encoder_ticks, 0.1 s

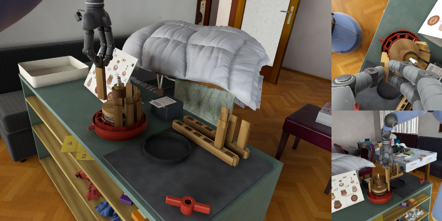R joints 127 5 -102 108 -69 30 170, 595 178 330, 3 1 -100, 91 41 4, 2, tips 0 -14 175, 15 11 177, -15 10 178. Torso joints 603. Base. Camera 229 -636 600, 57 68 -47, 78 -62 6
3494,2109,882,3276,1258,2392,3987,2,0,-14,175,15,11,177,-15,10,178,603,0,0,2048

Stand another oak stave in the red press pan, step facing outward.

3458,2106,855,3287,1283,2345,3980,0,0,14,160,15,-10,168,-15,-11,167,602,0,0,2048
